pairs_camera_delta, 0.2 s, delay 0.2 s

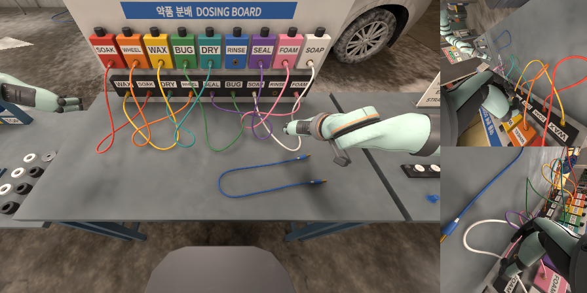R 241 -57 511, 41 -16 90, -91 -10 40, 25, tips 12 5 95, 16 48 92, 5 37 63. L -348 -110 389, -1 -31 95, -95 -31 -11, 0, tips 14 -31 91, 15 -47 91, 5 -37 62. Base. Head 0 45. Camera 1328, 0 -58 -81

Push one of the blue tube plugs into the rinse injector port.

R: position x=-1 y=+15 z=+11 rotation rx=+1.1 ry=+13.0 rz=+17.1 grip=-8 thumb thumb_x=+1 thumb_y=+8 thumb_z=-4 index index_x=+0 index_y=+0 index_z=+0 middle middle_x=+0 middle_y=-1 middle_z=-1 | L: position x=+0 y=+0 z=+0 thumb thumb_x=+0 thumb_y=+0 thumb_z=+0 index index_x=+0 index_y=+0 index_z=+0 middle middle_x=+0 middle_y=+0 middle_z=+0 | base forward=+0 left=+0 turn_left=+0.0
